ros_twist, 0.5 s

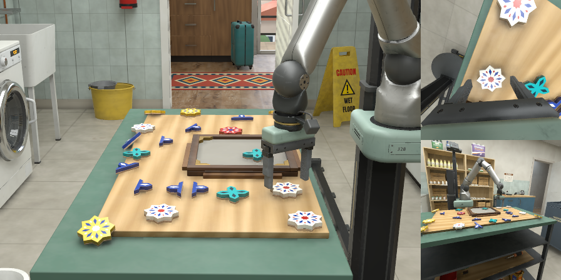R 386 -345 49, 0 0 -100, 50 -86 0, 86. Camera 1588 -478 529, -95 -3 -31, -3 100 -1

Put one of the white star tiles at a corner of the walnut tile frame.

twist: {linear: {x: 0.001, y: 0.000, z: -0.024}, angular: {x: 0.00, y: 0.00, z: 0.00}}
gripper: {position: 0.086}
